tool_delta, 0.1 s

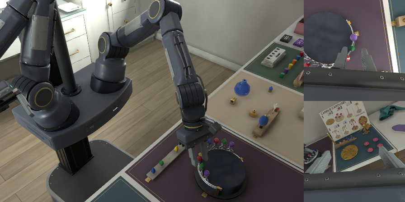R -383 508 493, 62 36 -70, -78 27 -56, 110. L 154 684 514, 19 93 -31, -85 0 -52, 31. Base. Camera 809, 0 65 76, 100 0 0

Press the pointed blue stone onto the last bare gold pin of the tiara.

R500500500 L478520474495499514500 B500500500
